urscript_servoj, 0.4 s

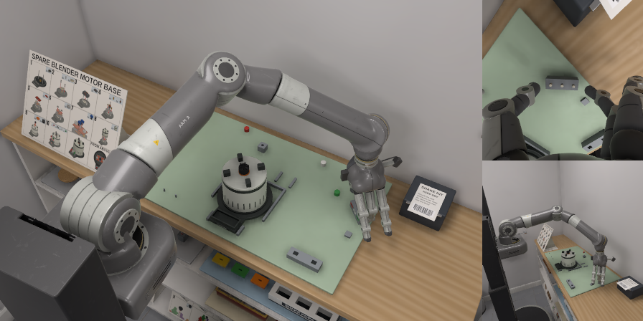R joints 4 76 -57 77 50 68 52, 600 -407 71, 5 -7 -100, -80 -60 0, 86, tips 0 -55 176, 30 119 162, 0 54 178, -30 124 157. Torso joints 933. Base. Camera -338 -505 1197, 61 31 -73, 43 -90 -2
servoj([0.0739, 1.3263, -1.0002, 1.3429, 0.8645, 1.1940, 0.9057])
rq_move(112)
set_thumb([0.000, -0.055, 0.176])
set_index([0.030, 0.119, 0.162])
set_middle([0.000, 0.054, 0.178])
set_ring([-0.030, 0.124, 0.157])
set_torso([0.933])
set_base([0.000, 0.000, 0.0000])

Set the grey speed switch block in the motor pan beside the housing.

servoj([0.0791, 1.3442, -0.9925, 1.3324, 0.8777, 1.1820, 0.9186])
rq_move(111)
set_index([0.030, 0.124, 0.156])
